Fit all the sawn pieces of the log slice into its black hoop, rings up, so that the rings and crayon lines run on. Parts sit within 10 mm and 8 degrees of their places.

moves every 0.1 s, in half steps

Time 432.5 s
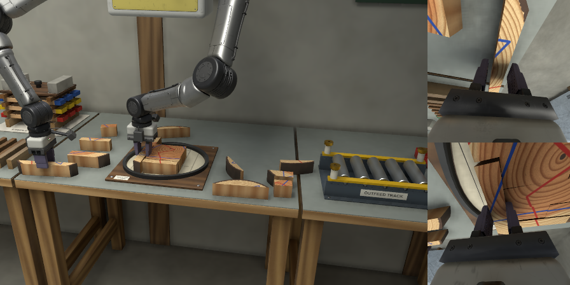C524 R441651563500600500599500484027e503570524 L358655547500600500494500400039e325537568

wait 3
R500500500500502500510 L500500500500500500477
R500500500500502500507
hold
hold
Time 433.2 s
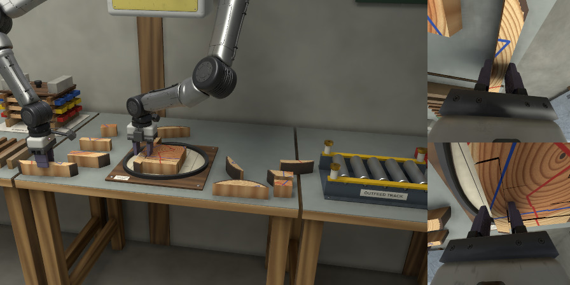C524 R441651563500600500599500483034e503570524 L358655547500600500494500400025e325537568

hold
hold
hold
R500492500 L500490500
R500476500500500500509 L500476500
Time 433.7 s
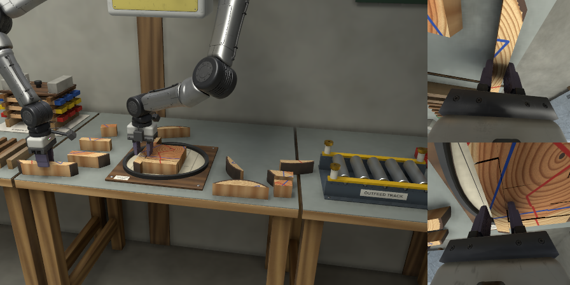C524 R441651563500600500599500483034e503570523 L359655547500600500494500400024e325536568

R508468500500496500500 L499454499
R525468499500488500500 L499432499
R556476497500478500500 L510432504501506501500
R588484495500468500500e594504490 L525450509501516501500
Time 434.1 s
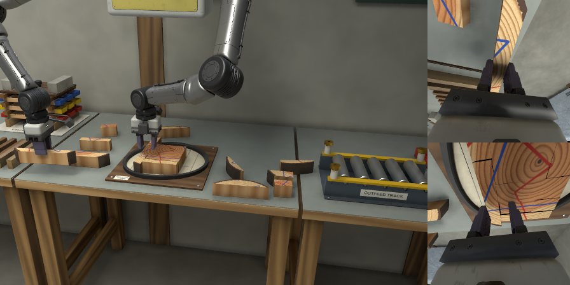C524 R447644563500600500600500492041e510569520 L359641547500600500492500400024e320528571

R616492494500460500500e622504499 L552468517500530500500
R630498496500454500500e636496507 L577480528500546500500
R634500494500450500500e642488515 L598490534500560500500
R637500494501450499500e644480525 L610496536500568500500
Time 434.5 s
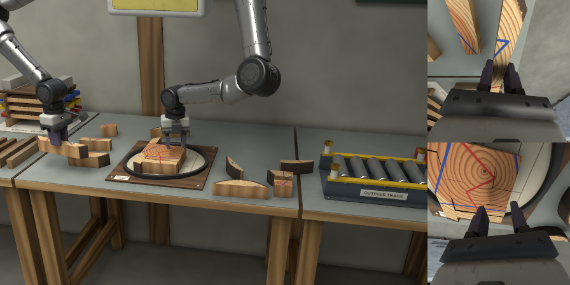C524 R474643562500600500597501526043e539568521 L374636552499600500460500408024e321532574

R636500492501450499500 L615498539500572500500
R634502494500450500500 L616500542500572500500
R634502494500450500500 L616500542500572500500
R634500494500450500500 L616500542499574499500
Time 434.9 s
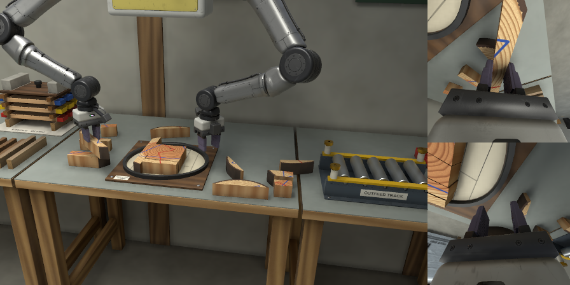C524 R503643560500600500580500560043e569559528 L399636561499600500418500442024e331548575

R634500494500450500500 L617502540500574497500
R634502494500450500500 L614506540501572499500
R634504494500450500500 L606506538500568500500
R633508493500452500500 L592506532500558500500
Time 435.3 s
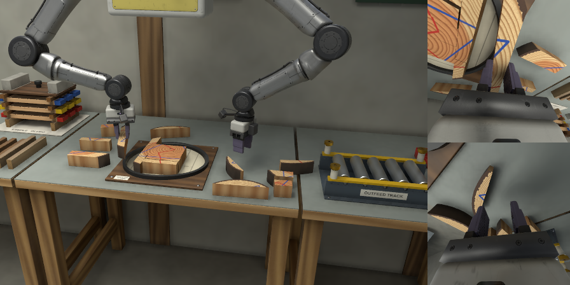C524 R533643559500600500551500586043e592543539 L424637570500600500400500493024e347566582

R634512494500452500500 L567506525500542500500
R631516491499450499500 L539504513500526500500
R621518493500454500500 L519502506500514500500
R604518494500460500500
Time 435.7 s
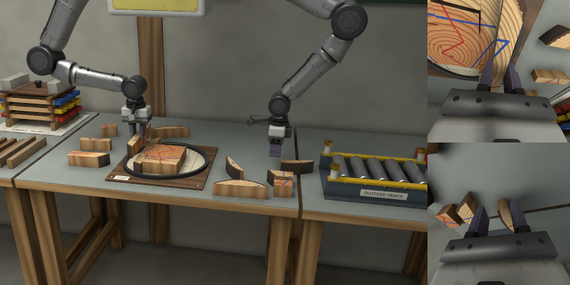C524 R559646558500600500521500598043e603530548 L435638573500600500401500515024e356573587

R579514496500472500500
R548508497500484500500
R523504499500492500500
hold
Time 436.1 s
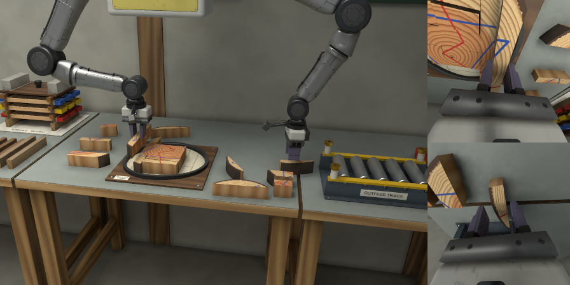C524 R574648557499600500502500600043e605526550 L435638573500600500401500516024e356573587

hold
hold
hold
R500508500 L500516500500502500500
R499516501499498499500 L499532501
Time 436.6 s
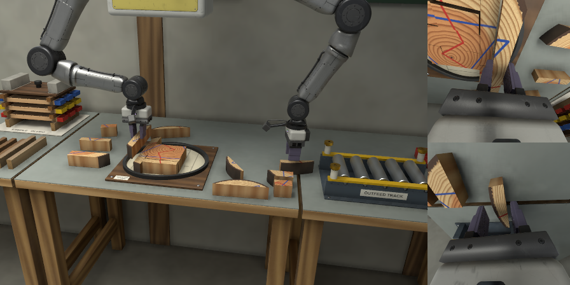C524 R574648557500600500502500600043e605527550 L435639573500600500401500516024e357573587

R497516500 L501536501
R497514500 L504532501
R500514500 L506526500
R499514501 L503520500
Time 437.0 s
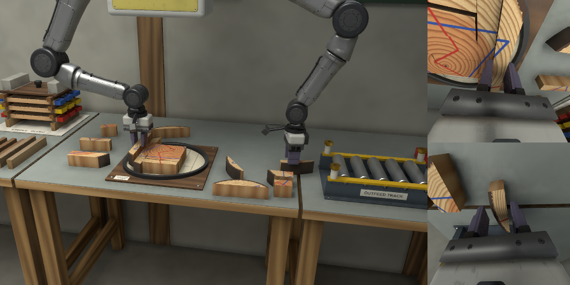C524 R574652557500600499501501600043e603530550 L435647573500600500401500517024e359574587

R499512501 L501516501
R500508500 L500516500
R500506500 L501514499
R500504500 L500510500
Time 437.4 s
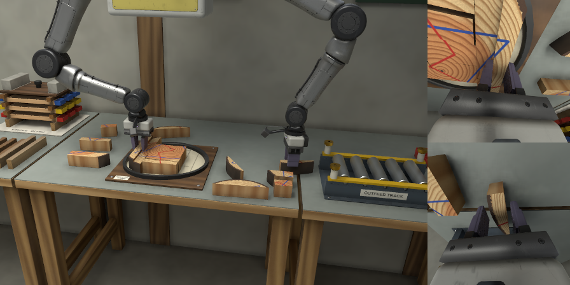C524 R574654557500600499501501600043e602532550 L436651573500600500401500517024e360575587

R500502500 L500504500
hold
hold
R500500500500500500477 L500500500500500500510
L500500500500500500507
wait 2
